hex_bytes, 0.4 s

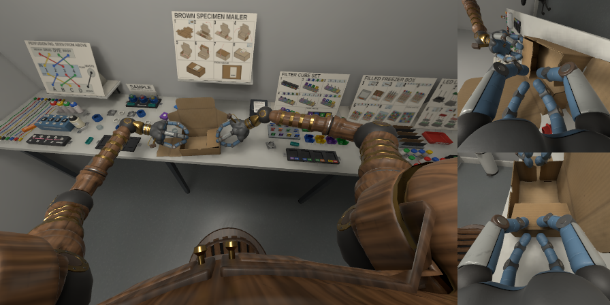R -44 689 565, -79 62 -4, 40 56 73, 32, tips 0 -28 181, 26 -4 180, -1 23 179, -23 1 178. L -248 666 561, 94 35 2, -19 56 -80, 29, tips 0 22 176, 27 0 179, 0 -27 178, -12 0 172. Base. Head -8 56. Camera 764, 0 83 56, 100 0 0

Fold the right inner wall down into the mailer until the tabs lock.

7E881080F8198207FAE9E8008257EE7ED8227FD811802808800800800800800800800800800D1C800800800800800800800800800800800800800800800800800
